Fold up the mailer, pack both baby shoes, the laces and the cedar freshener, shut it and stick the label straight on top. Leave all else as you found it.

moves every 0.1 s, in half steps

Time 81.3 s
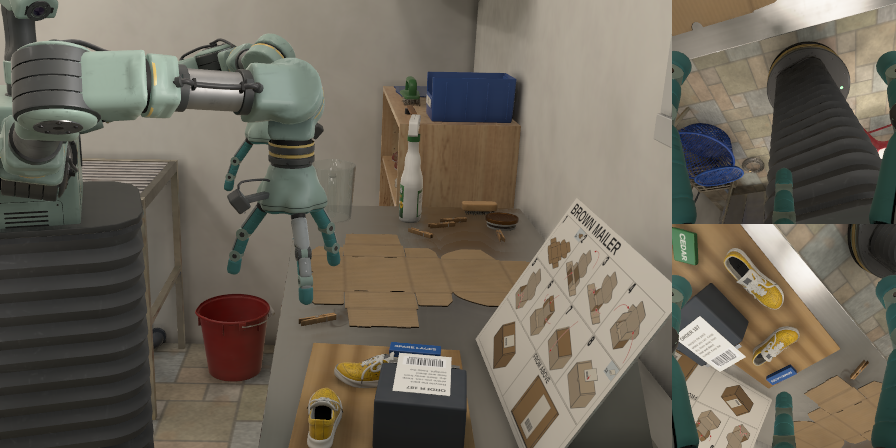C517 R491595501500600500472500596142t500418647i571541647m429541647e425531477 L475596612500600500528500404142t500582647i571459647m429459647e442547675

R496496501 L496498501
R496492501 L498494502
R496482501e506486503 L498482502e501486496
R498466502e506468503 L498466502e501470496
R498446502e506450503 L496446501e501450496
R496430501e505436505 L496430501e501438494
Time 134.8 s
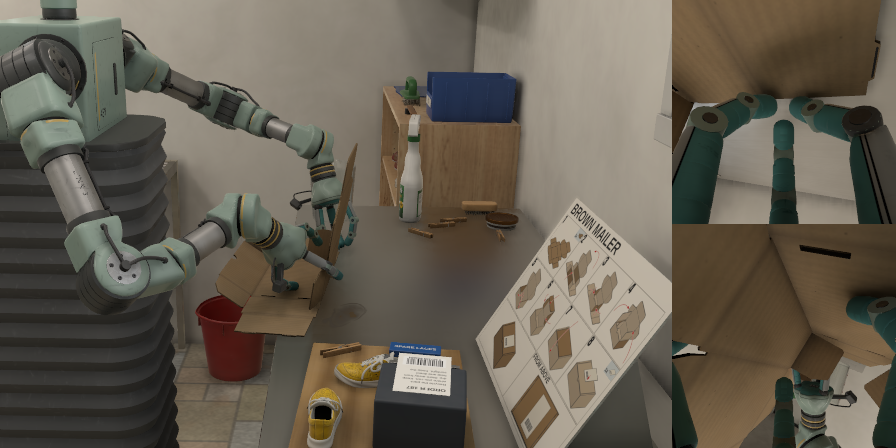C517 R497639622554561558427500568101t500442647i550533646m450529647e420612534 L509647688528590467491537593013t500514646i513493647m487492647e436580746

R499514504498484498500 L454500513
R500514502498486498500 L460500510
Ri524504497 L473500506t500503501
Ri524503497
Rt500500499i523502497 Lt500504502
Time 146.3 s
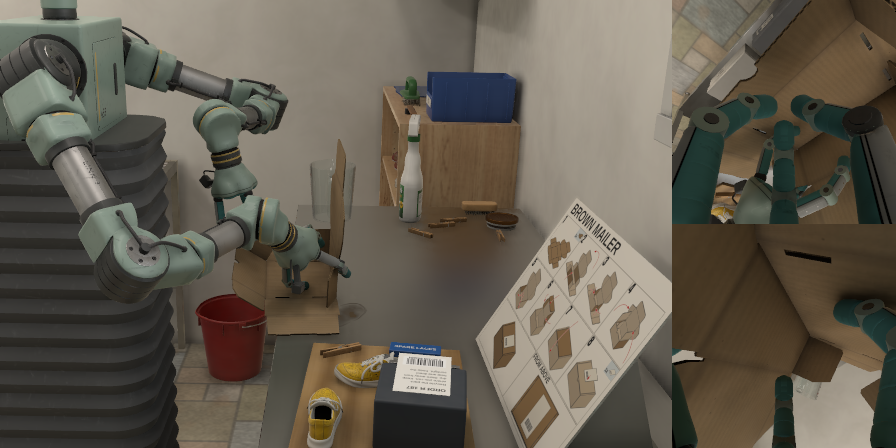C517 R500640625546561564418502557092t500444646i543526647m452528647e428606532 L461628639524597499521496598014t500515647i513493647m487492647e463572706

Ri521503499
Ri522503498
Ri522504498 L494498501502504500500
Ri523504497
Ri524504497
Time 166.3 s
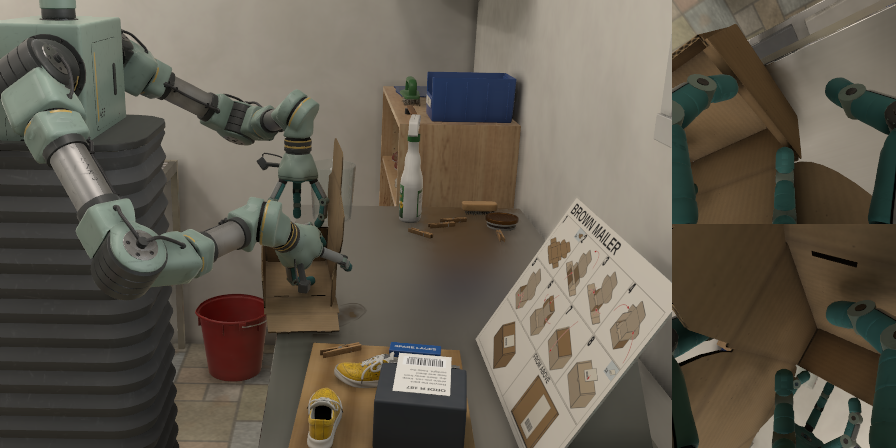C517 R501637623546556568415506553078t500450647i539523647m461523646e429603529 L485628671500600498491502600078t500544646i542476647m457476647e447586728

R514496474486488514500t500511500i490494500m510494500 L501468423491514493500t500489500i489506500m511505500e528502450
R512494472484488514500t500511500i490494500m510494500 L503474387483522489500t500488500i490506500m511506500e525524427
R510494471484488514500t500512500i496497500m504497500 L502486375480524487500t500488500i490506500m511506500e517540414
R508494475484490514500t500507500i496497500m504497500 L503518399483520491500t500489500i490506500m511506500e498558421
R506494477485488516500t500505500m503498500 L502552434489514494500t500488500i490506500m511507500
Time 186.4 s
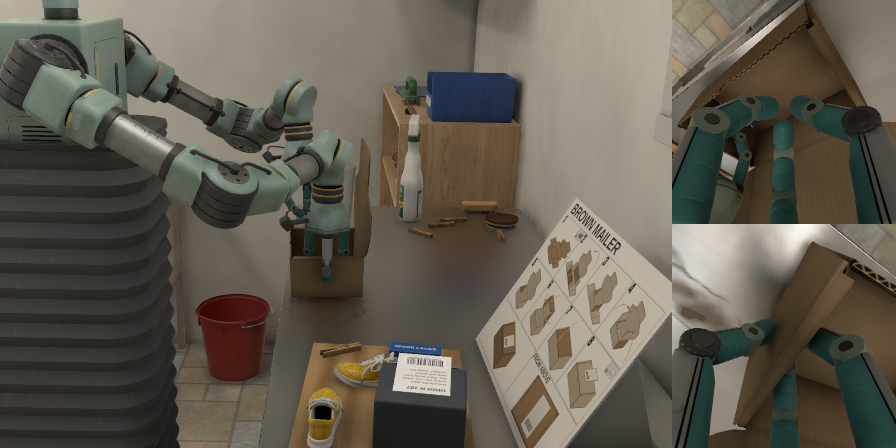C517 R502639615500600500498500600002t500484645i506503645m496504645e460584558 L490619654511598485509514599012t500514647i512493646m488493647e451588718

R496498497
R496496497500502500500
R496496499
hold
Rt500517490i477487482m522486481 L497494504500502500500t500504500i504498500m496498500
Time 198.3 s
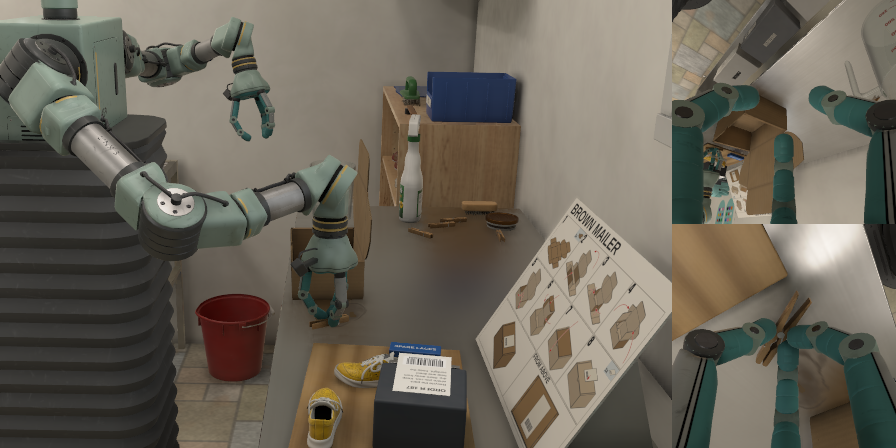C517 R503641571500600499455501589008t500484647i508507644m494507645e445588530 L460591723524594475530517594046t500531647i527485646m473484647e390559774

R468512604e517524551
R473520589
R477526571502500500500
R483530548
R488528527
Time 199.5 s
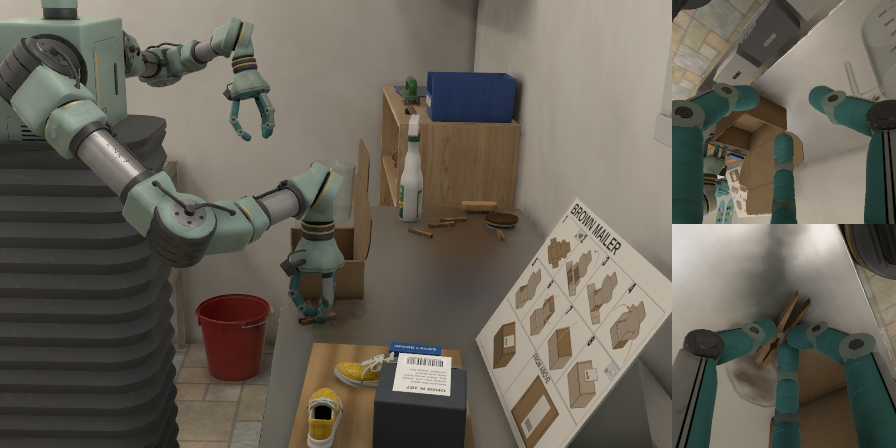C517 R498648588500600500455500590008t500484647i508507644m494507645e446594540 L460591723524594475530517594046t500531647i527485646m473484647e390559774

Rt500496499i509503502m489502501
Rt500494500i511504503m487504502
Rt500494500i512504503m486504502
Ri507502502m492503502
Rt500498500i502501501m497501501
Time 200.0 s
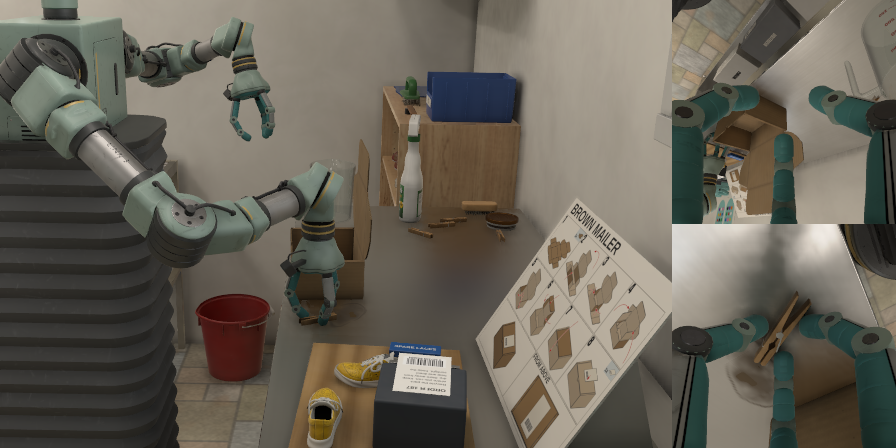C517 R498648588500600500455500590030t500477646i520511647m480511647e446594540 L460591723524594475530517594046t500531647i527485646m473484647e390559774

hold
R496490497t500501500m501500500
R498474498
R498444498
R498404498
R492372483498494498500
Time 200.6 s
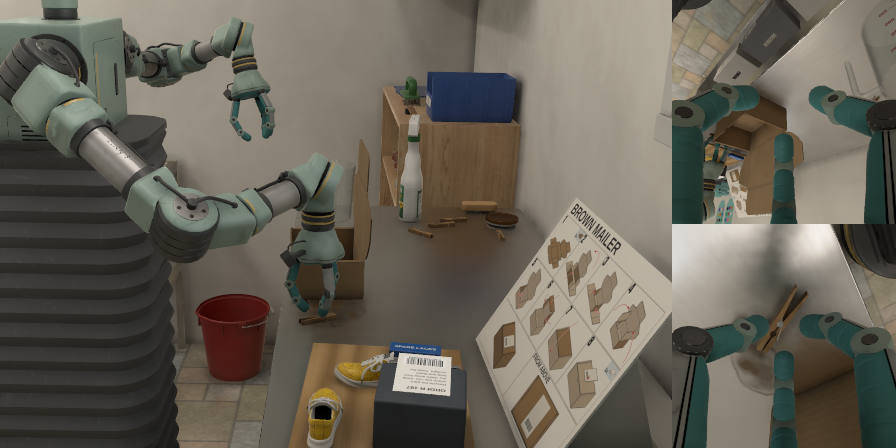C517 R498642587500600500455500590029t500478646i520512647m480511647e448590538 L460591723524594475530517594046t500531647i527485646m473484647e390559774

R480352455495480493500e519410438
R464368414491462491500e487420411
R446402373486444486500e446448389
R435442341480428483500e409478379
R429472324474418482500e377502379
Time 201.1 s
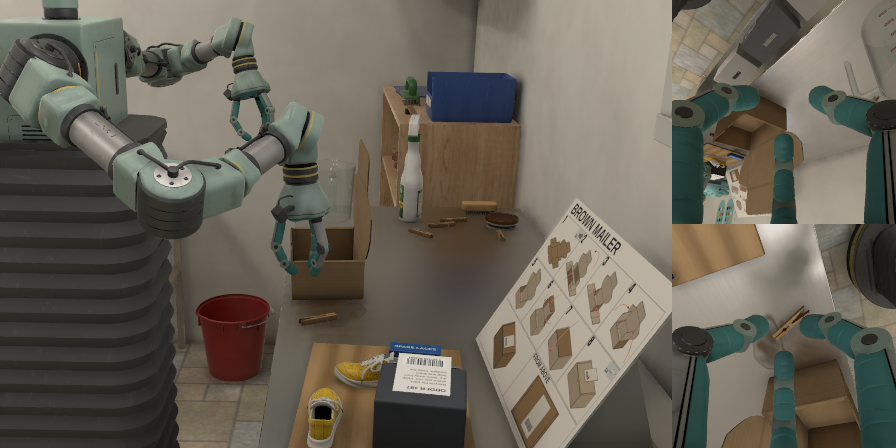C517 R493619571509599495435510575029t500478646i520512647m480511647e444577521 L460591723524594475530517594046t500531647i527485646m473484647e390558774

R426490319468414483500
R426496317466414485500
R426498319464420486500
R428500319467430489500e328470408
R436498335473446492500e342446420
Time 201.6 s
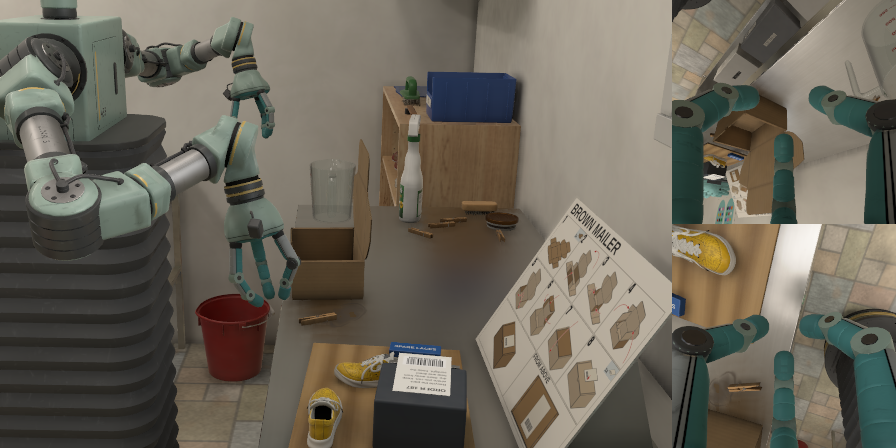C517 R479619535526595484408529527029t500478646i520512647m480511647e413576498 L460591723524594475530517594046t500531647i527485646m473484647e390559774

R446496359482466495500e372430436
R462494399
R478494442
hold
hold
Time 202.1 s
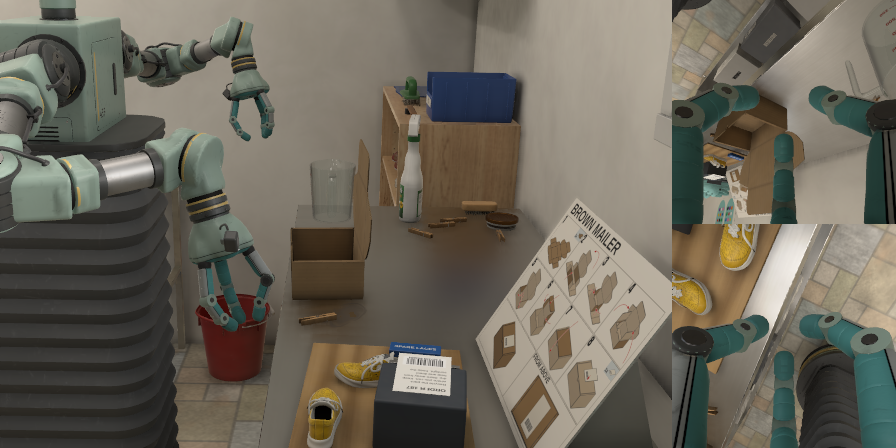C517 R473618516530593481406533510029t500478646i520512647m480511647e395565489 L459591723524594475530517594046t500531647i527485646m473484647e390559774

R498498498498500500500
hold
hold
B500499500
B503492503
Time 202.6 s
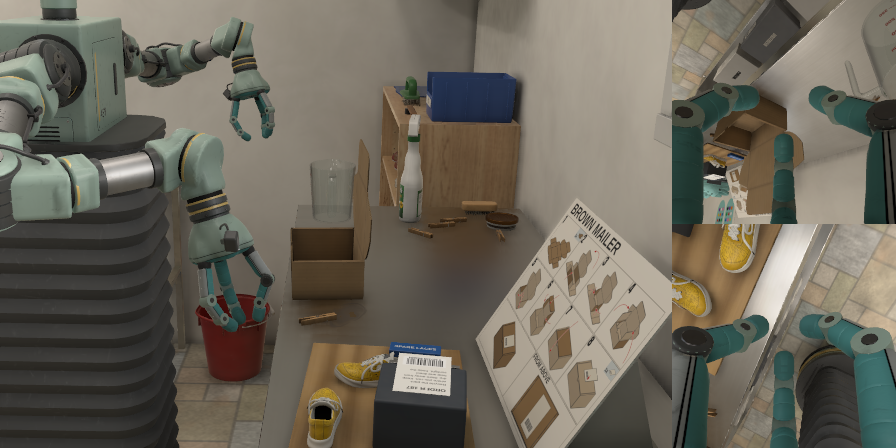C517 R473618515530593480406533510029t500478646i520512647m480511647e395565489 L460591723524594475530517594046t500531647i527485646m473484647e390559774

B510478507
B517463513
B522453516
L507492481 B523448518
B523450517
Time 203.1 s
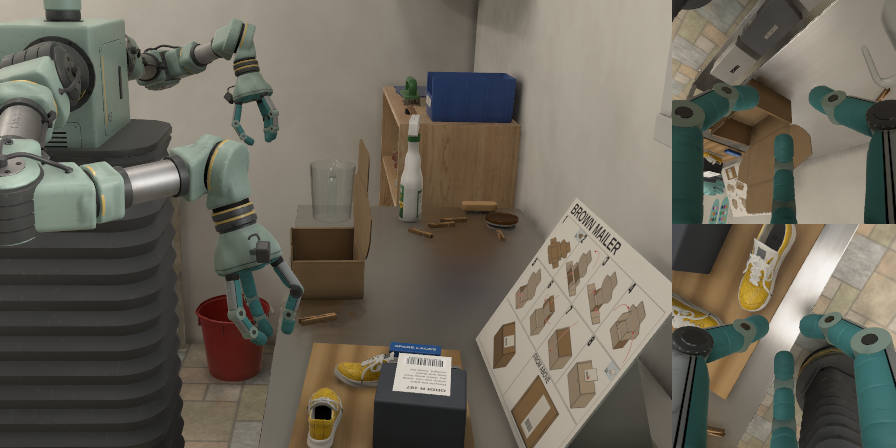C517 R486619502531593482406533506029t500478646i520512647m480511647e410565473 L464591709525594477526517595046t500531647i527485646m473484647e392558757

B519458515
B513472510
B505487505
hold
hold
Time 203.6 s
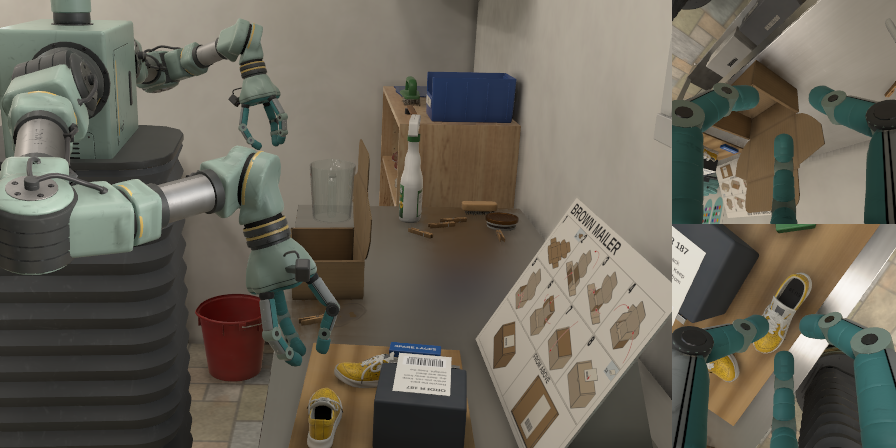C517 R496619493532593483406533503029t500478646i520512647m480511647e421565461 L468591699526594478523517596046t500531647i527485646m473484647e393559745

hold
hold
R504506488
hold
hold
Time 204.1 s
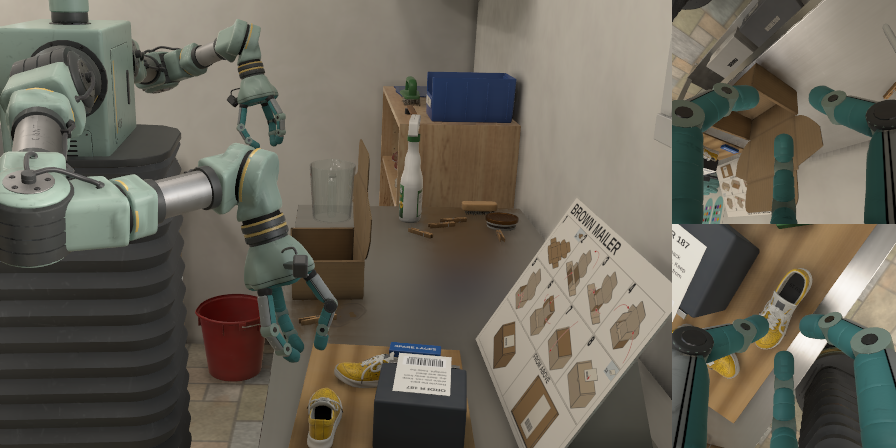C517 R496619493532593483406533503029t500478646i520512647m480511647e420566462 L467591700526594477523517596046t500531647i527485646m473484647e394559745

hold
hold
hold
hold
hold
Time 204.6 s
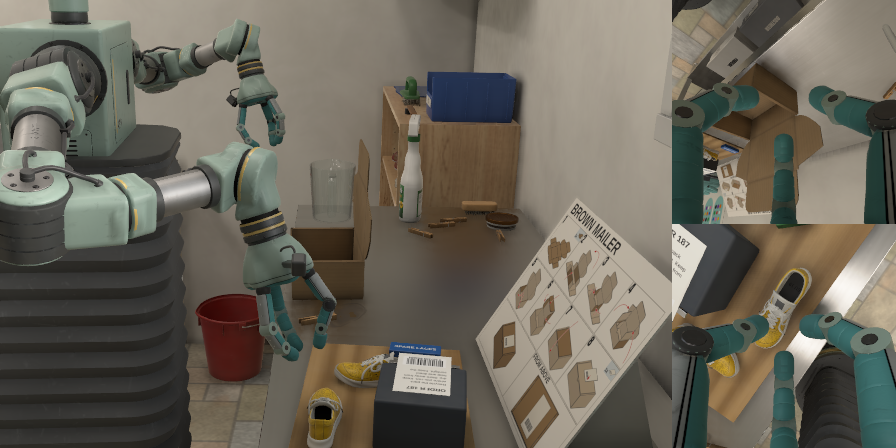C517 R495618493532593482406533503029t500478646i520512647m480511647e420565461 L467591700526594477523517596046t500531647i527485646m473484647e393559745

hold
R502508462500494500500
R504520434500488500500
R504542432
R503560456
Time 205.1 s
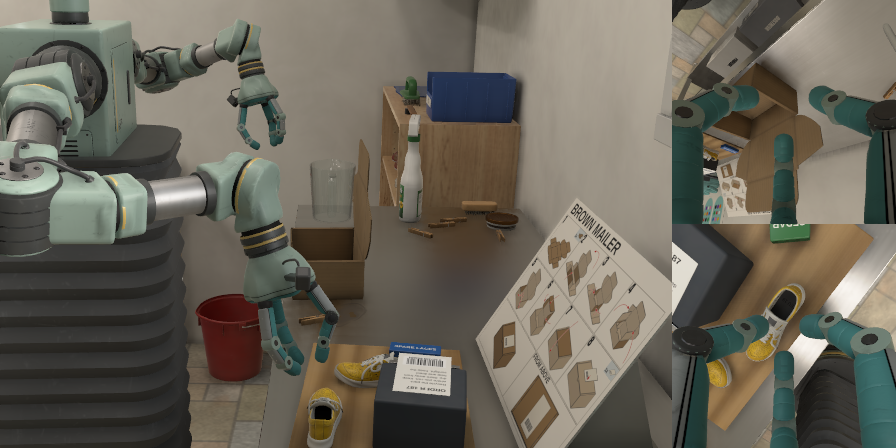C517 R496621486532593484405532499029t500478646i520512647m480511647e417561460 L467591700526594477523517596046t500531647i527485646m473484647e393559745

R499572482
R499576494
R498574500
R498568502500500500500
R496558501e495554518
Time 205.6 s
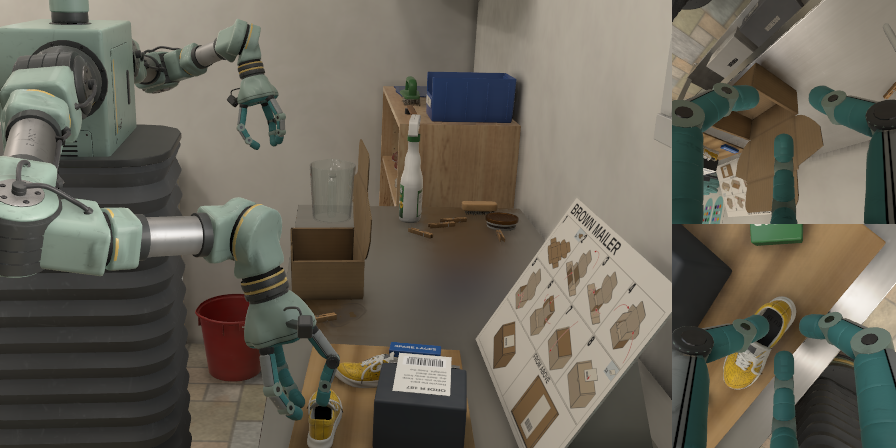C517 R497634484532593484405532498029t500478646i520512647m480511647e416569462 L467591699526594477523517596046t500531647i527485646m473484647e394559745

R496548501e496544516
R496530499
hold
R498504500
hold
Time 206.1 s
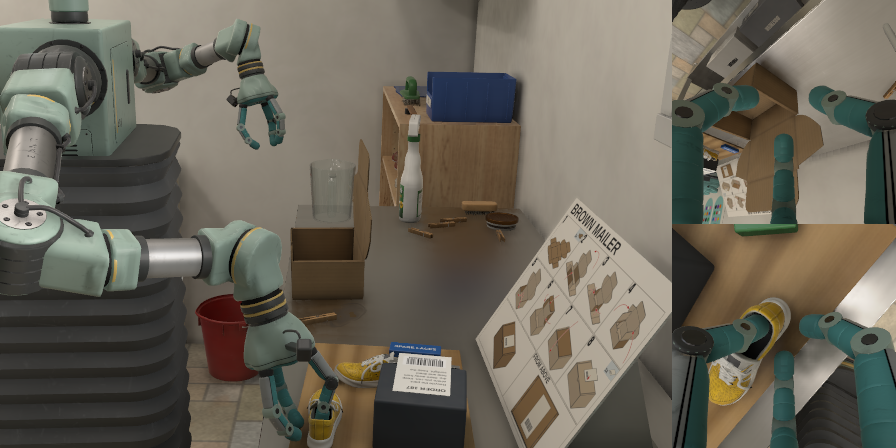C517 R497642484532593484405532498029t500478646i520512647m480511647e415574463 L467591699526594477523517596046t500531647i527485646m473484647e393559745

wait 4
R498496502
hold
R500496502
hold
hold
hold
Rt500504500i496497500m504498500
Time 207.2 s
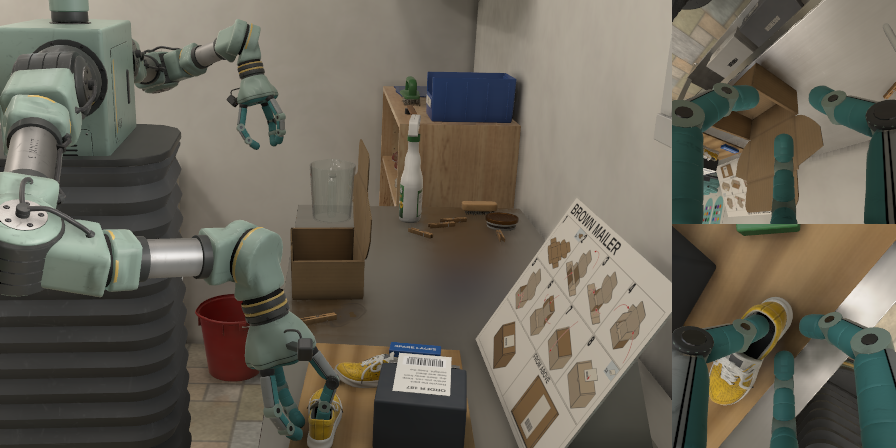C517 R497642484532593484405532498029t500478646i520512647m480511647e415575463 L467591700526594477523517596046t500531647i527485646m473484647e393559745

Rt500505500i495497500m505497500
hold
Rt500505500i495497500m505497500
Rt500505500i495497500m505497500
Rt500505500i495497500m505497500
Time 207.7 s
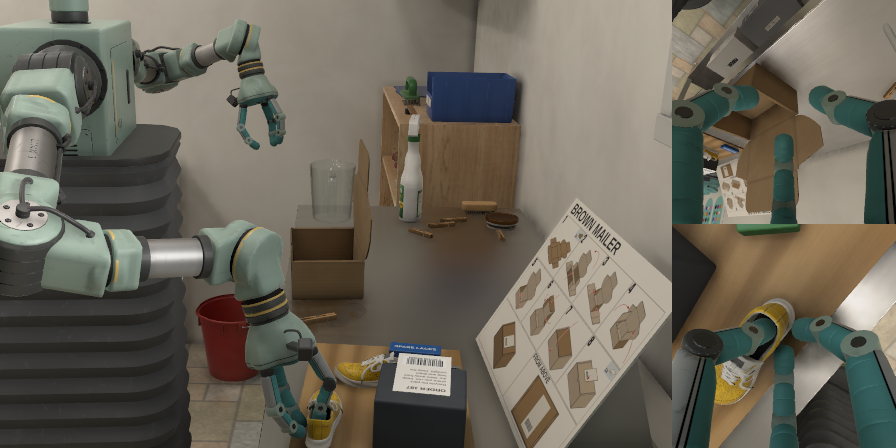C517 R497642484532593484405532498015t500485647i513508647m487508647e415575463 L467591700526594477523517596046t500531647i527485646m473484647e393559745

Rt500505500i495497500m505497500
Rt500505500i495497500m505497500
Rt500500499i494497499m500499499
Rt500505497i493496496m506496496
Rt500510495i488493492m512492492
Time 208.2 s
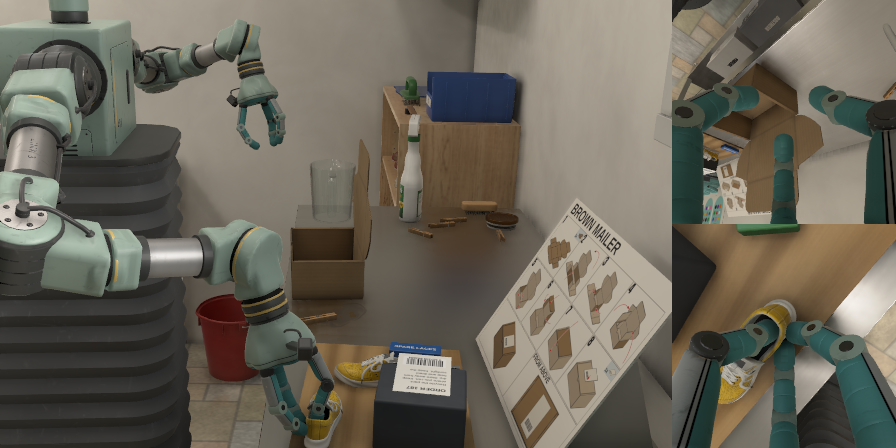C517 R497642484532593484405532498007t500487647i508505648m490506647e415575463 L467591700526594477523517596046t500531647i527485646m473484647e393559745

Rt500515492i486491489m516490489
R498494500i488491491m514490491
R500478500
R504454501i488490491m512490492
R504420501
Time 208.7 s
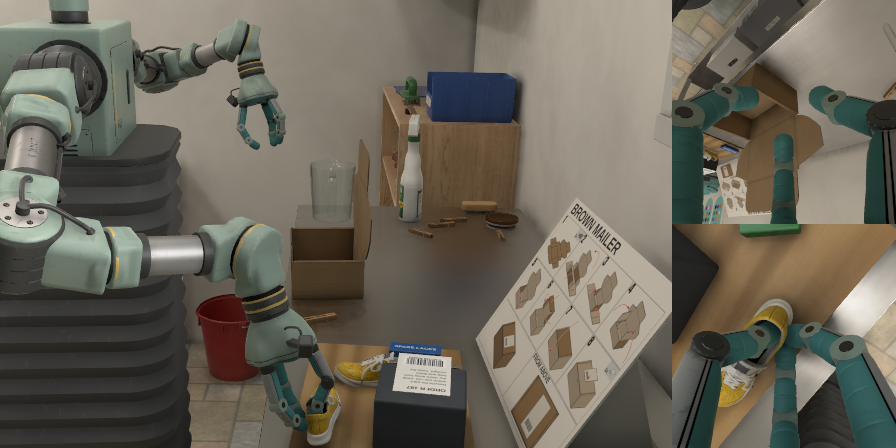C517 R497640484532593484405532498001t500489646i506504646m494505645e415573463 L467591699526594477523517596046t500531647i527485646m473484647e393559745

R502392500
R500372500
R498370500m511489492
R496402499
hold
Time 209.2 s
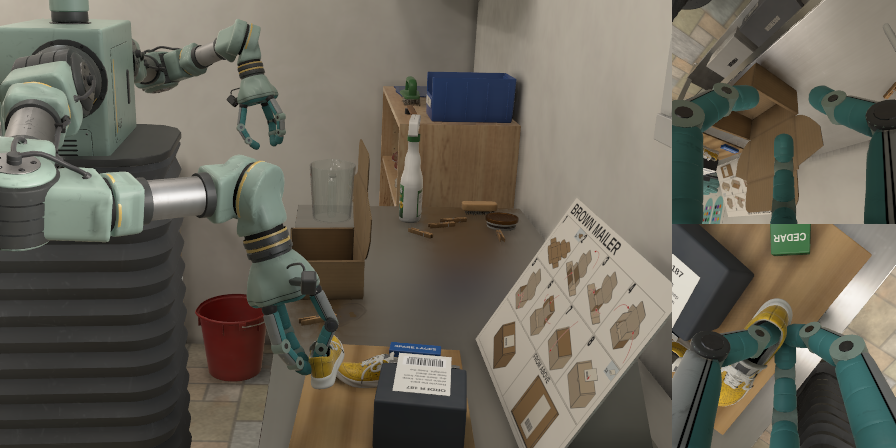C517 R498618484533593484405533498001t500489646i506504646m494505645e417559459 L467591699526594477523517596046t500531647i527485646m473484647e393559745

hold
R498492500
hold
Ri489489491m510488492
R497498518
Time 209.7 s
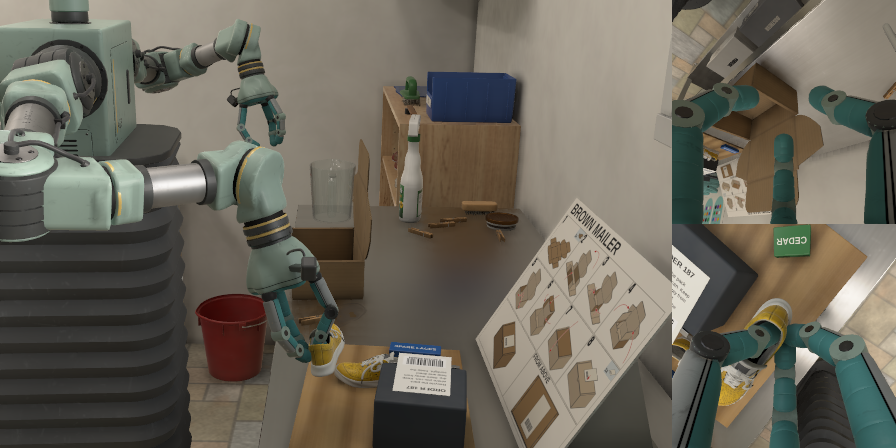C517 R498616484532593484405532498001t500489646i506504646m494504645e417557459 L467591699526594477523517596046t500531647i527485646m473484647e393559745

R500498553
R502498593
R507498630
R510496653500498500500e598598561
R510496665500496500500e616588576
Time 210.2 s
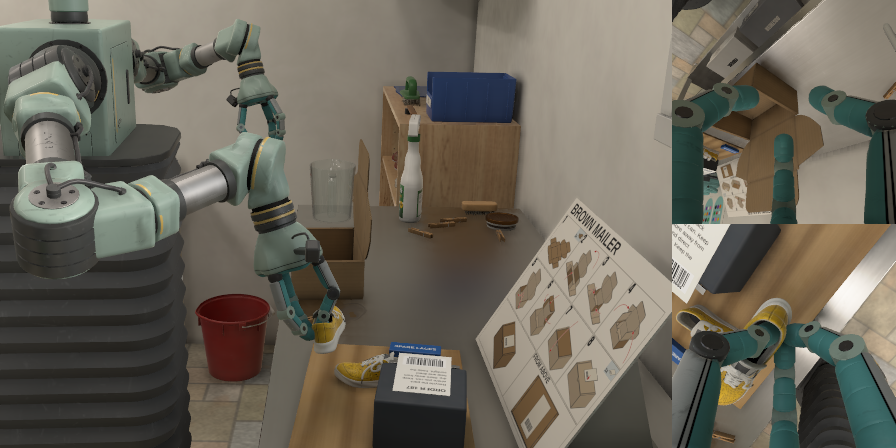C517 R498616504532594485405532498001t500489646i506503646m494504645e426570465 L467591699526594477523517596046t500531647i527485646m473484647e394559745

R509494671m509488492e625572585
R509494673500496498500
R509494673500496498500
R509496673500496498500
R509496673500496500500e639488614
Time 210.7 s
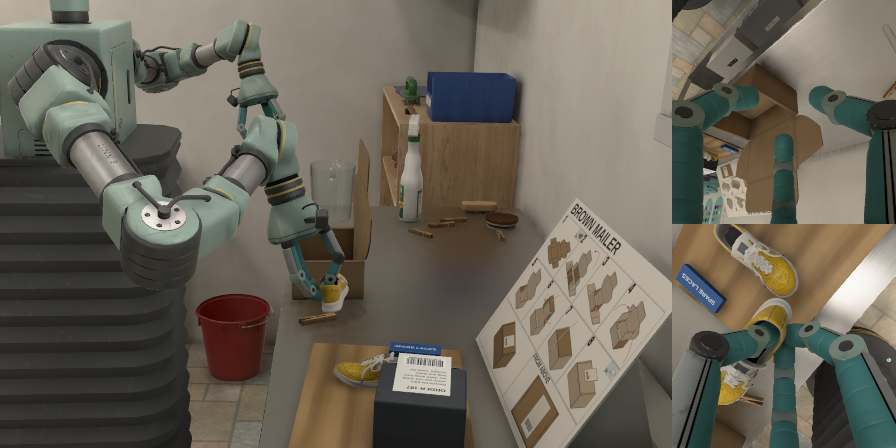C517 R500616538533593485406532495001t500489646i506503646m494504645e451580483 L467591700526594477523517596046t500531647i527485646m473484647e393558745

R509496673502496500500t500514493i490490492m508488493e636468619
R507496671500496500500e629456628
R507496671502496500500
R505496669500496500500
R505496671e588464657
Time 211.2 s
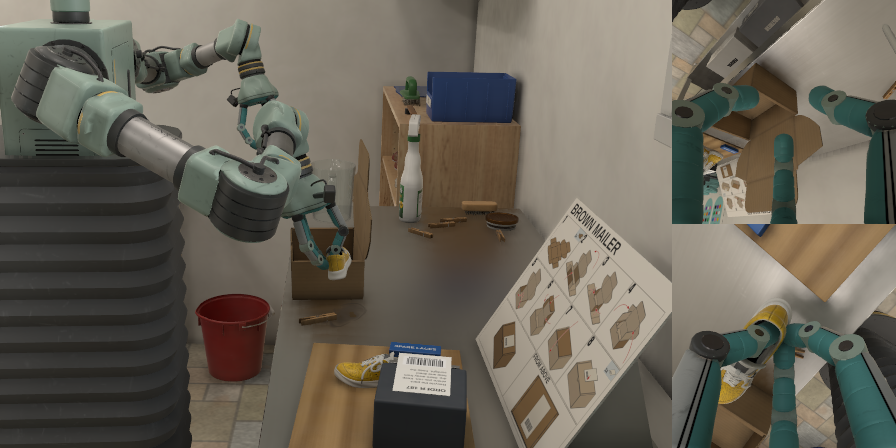C517 R502616572533593486406532493001t500488646i506503646m494504645e476573508 L467591700526594477523517596046t500531647i527485646m473484647e393558745

R505498671500496500500
R507496671
R507498669
R507496669502498498500i491489492m507488493e519502669
R507500659e503514658
